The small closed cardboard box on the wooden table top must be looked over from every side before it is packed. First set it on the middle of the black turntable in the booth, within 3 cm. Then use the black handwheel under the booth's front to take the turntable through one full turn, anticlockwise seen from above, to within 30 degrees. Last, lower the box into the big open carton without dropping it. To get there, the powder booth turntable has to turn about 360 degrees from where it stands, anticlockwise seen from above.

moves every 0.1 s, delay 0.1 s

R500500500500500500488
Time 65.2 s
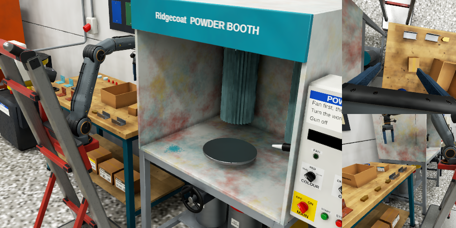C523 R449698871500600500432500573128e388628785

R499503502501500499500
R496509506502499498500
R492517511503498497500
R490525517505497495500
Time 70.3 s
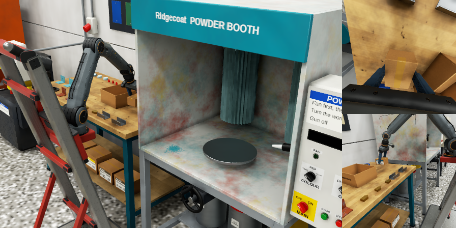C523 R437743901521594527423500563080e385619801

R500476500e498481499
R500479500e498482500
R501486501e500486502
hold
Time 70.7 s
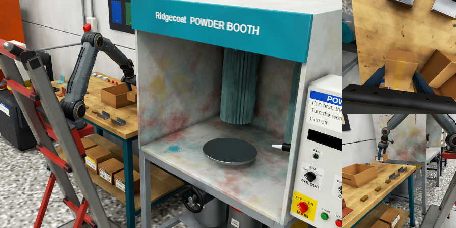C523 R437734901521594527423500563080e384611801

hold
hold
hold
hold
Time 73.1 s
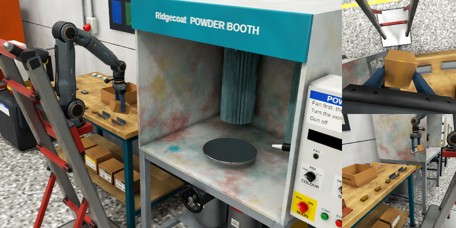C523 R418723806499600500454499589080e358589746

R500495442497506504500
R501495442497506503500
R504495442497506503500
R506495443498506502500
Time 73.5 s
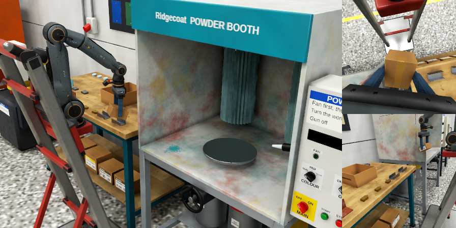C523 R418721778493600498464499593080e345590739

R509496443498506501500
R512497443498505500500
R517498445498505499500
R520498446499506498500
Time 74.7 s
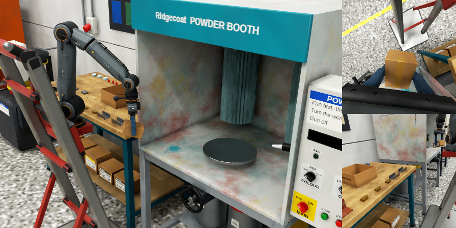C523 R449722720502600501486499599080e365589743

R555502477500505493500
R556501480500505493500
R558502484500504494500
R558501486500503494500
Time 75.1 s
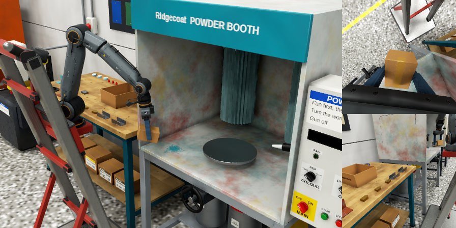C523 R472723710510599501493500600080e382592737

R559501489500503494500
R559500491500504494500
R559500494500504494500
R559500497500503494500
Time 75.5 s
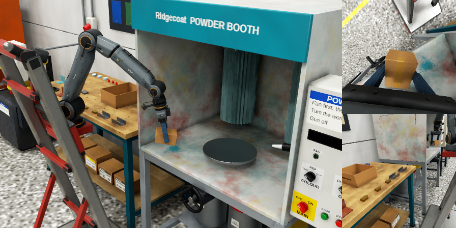C523 R499725705519598500499500600080e402600731

R559500499499502494500
R560499501499503495500
R560498503500503495500
R559498505500503496500
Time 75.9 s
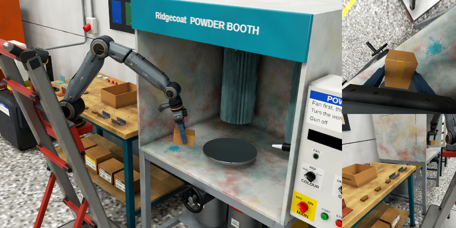C523 R520725704524597499503500600080e413606730

R558498507500502496500
R558498509500502496500
R557497510500502496500
R557498513500503496500
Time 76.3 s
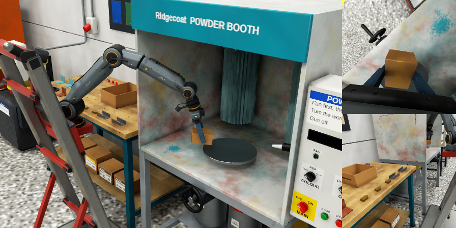C523 R545725707529596498507500600080e428618729

R557500513499503496500
R556502514499502497500
R553509514500502497500
R547516513500502497500
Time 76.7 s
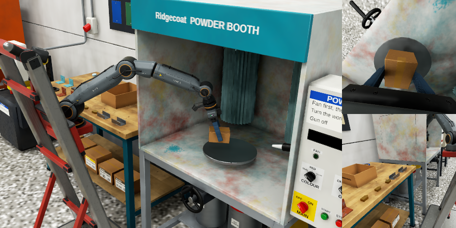C523 R569726712532595496510500599080e444636731

R532524509
R516527504
R506521501
R502513501
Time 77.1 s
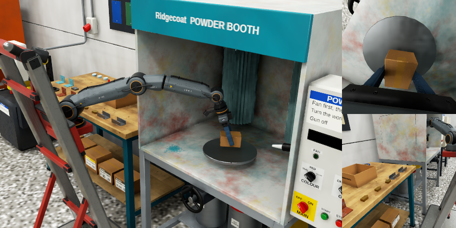C523 R583737716534594496512500599080e455657732

R500508501
R500507500
R499504500
hold
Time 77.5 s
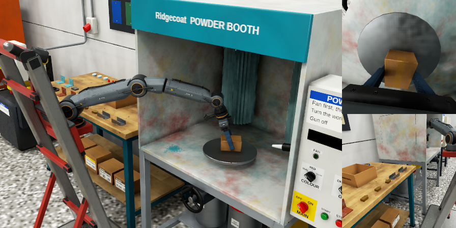C523 R584742716534594496512500599080e456658732

hold
hold
hold
R500500500
R500502500
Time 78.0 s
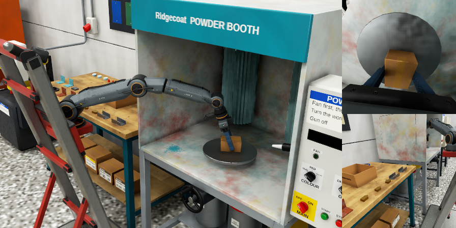C523 R583742716534594496512500599080e456658732

R500504500
R499498500500500500500
hold
hold
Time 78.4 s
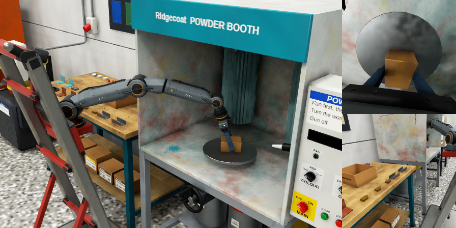C523 R583742716534594496512500599080e456658732

hold
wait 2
R500500500500500500528
R500500500499501500500
hold
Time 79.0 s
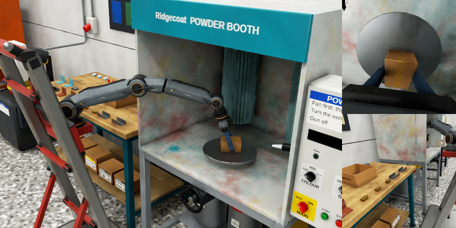C523 R583742716534594496512500599080e456658732

hold
hold
hold
hold
R498495500
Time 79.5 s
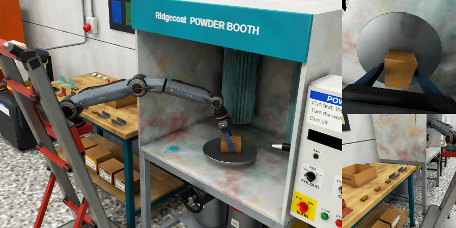C523 R583742716534594495513500599108e456658733

R497487500
R494476500500499500500
R490469499
R484462494500497499500
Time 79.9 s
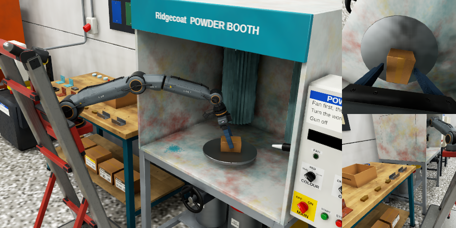C523 R582735716535594495512501599108e454654733

R479459487500493497500
R474462478500490496500
R471469472500488495500
R470479469500486495500
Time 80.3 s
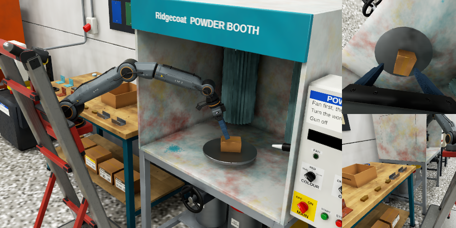C523 R572719709540592499501500600108e444636730

R469485467500486495482
R470494467501486496500
R469500468501487497500
R468508467500487498500
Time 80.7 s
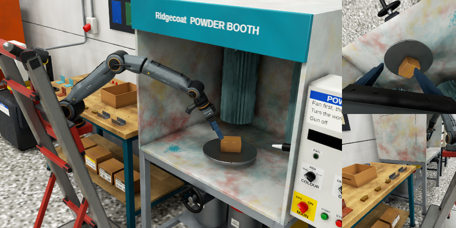C523 R559714695546589509480500598108e431623722

R466514467500487498500
R466520467501488499500
R466522467501488499500
R467525468500488500500
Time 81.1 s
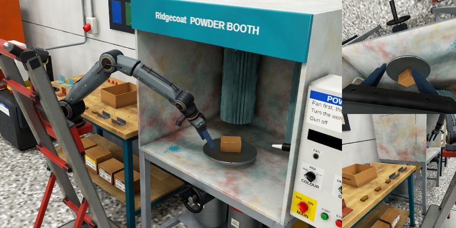C523 R545721681546587518463500593090e425619713

R467528469500489500500
R468529470500490500500
R468531470500490500500
R469531471500490500500
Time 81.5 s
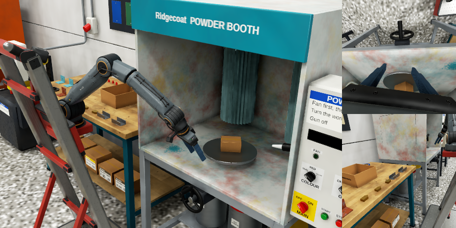C523 R531732668543587526448500586090e422622703

R469533472500490501500
R471535473499491501500
R474537475499492501500
R479537480500493500500
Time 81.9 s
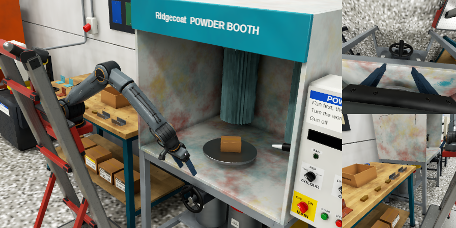C523 R518747656539587531437500577090e421629693

R485535486500495500500
R491529492
R496520496
R498512498
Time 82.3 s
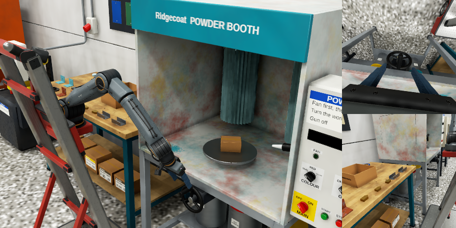C523 R513761651537587534432500573090e423637685

hold
R500500500500499500500
hold
hold
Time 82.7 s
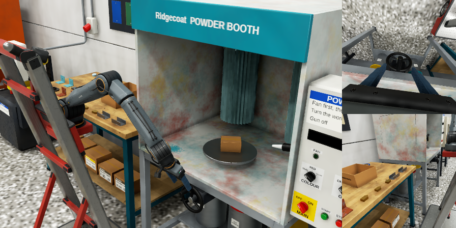C523 R512763651536587534431500573090e423638684

R503506503500500500464
R506514506
R510523509
R512527511
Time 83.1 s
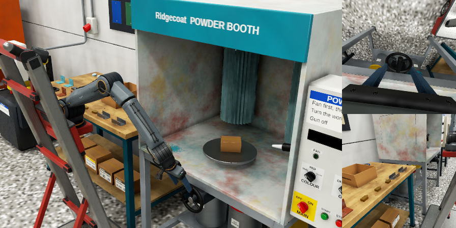C523 R514767652536587534431500573073e425640684

R512527512
R509522510500501500479
R507517507
R506512505
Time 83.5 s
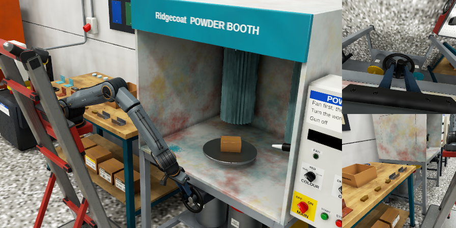C523 R519778657536587534432500573033e431648685

R503507503
hold
hold
R500500500499500500486
hold
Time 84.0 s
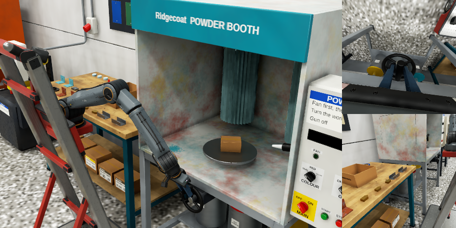C523 R520780658536587534432500573033e431649685

hold
hold
R500499499500500500496
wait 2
R504500495
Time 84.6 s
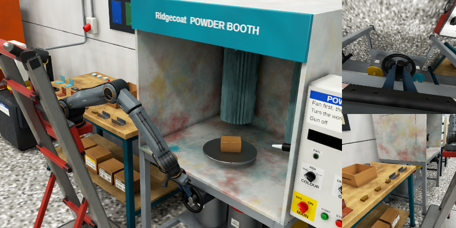C523 R520780658536587534432500573021e431649685

R508501490
R515505484
R518511480
R519519479
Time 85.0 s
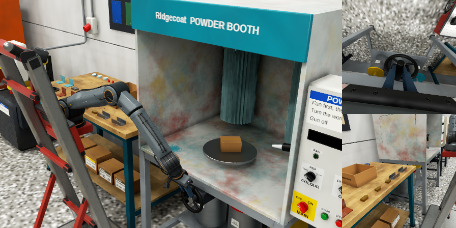C523 R522780655535587534432499573022e433654683

R518527481
R514535485
R509541489
R503544496500500499507
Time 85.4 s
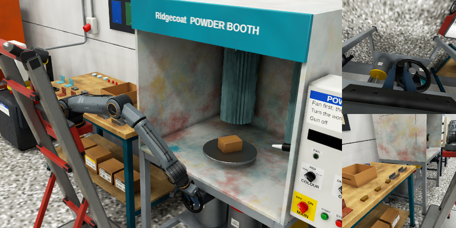C523 R531792646536587534432500573022e437675679

R498546501500500499505
R491545508
R487542513
R482535517
